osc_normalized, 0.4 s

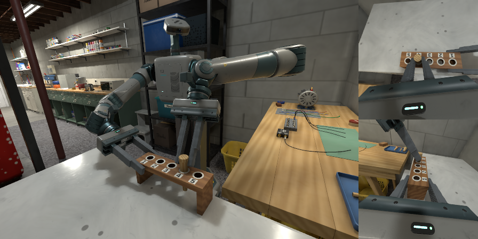R 688 341 63, 0 94 -35, 100 0 0, 60. L 673 458 99, 60 10 -79, 17 -99 0, 23. Camera 975 659 325, -78 -55 -30, -56 82 -5

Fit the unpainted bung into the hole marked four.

[-0.001, 0.004, 0.000, -0.009, 0.001, 0.001, 0.22, -0.001, 0.007, 0.021, 0.000, 0.000, 0.001, 0.80]
